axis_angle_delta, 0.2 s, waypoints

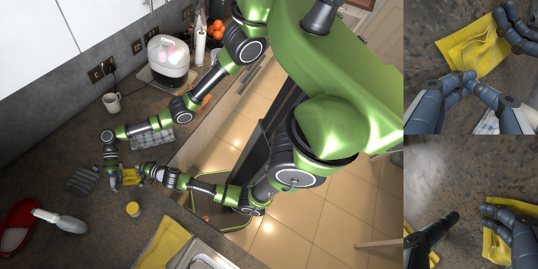R 628 28 936, 1 49 -87, -2 -87 -49, 30, tips 0 -25 145, 12 22 146, -12 22 146. L 530 -40 925, 51 -35 -79, 65 -45 61, 0, tips 0 -3 141, 12 0 143, -12 0 144. Base. Camera 370 386 1903, -16 -52 -84, -98 17 9

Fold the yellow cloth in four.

right position: 0.0 0.0 -0.4; rotation: 0.77 0.64 0.07 0.3; gripper: 3.8; thumb: 0.0 0.0 0.0; index: 0.0 0.8 0.2; middle: 0.0 0.9 0.2
left position: -0.1 0.0 -0.5; rotation: 0.12 0.98 -0.13 0.4; thumb: 0.0 -1.8 -1.2; index: 0.0 1.3 -0.8; middle: 0.0 1.7 -1.0
base: 0.0 0.0 0.0
